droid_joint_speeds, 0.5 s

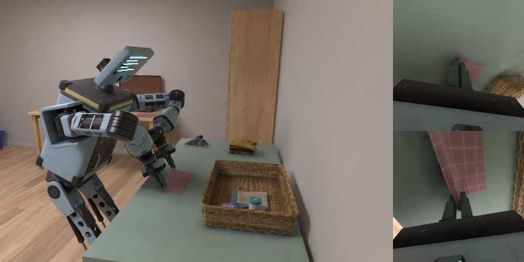R joints 125 27 -127 131 -135 67 29, 423 -111 30, 46 5 -88, 89 -1 46, 10. L joints 123 29 -126 134 45 -74 38, 406 131 28, 46 2 -89, 87 17 46, 2. Torso joints 424. Base. Camera 810 -1305 622, -18 95 -25, 98 19 1

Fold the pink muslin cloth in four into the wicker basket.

[0.00, -0.01, 0.01, 0.00, 0.01, 0.02, 0.02, 0.81, 0.01, 0.01, 0.00, 0.01, 0.00, 0.00, -0.01, 0.86, 0.000, 0.000, 0.000, 0.000]
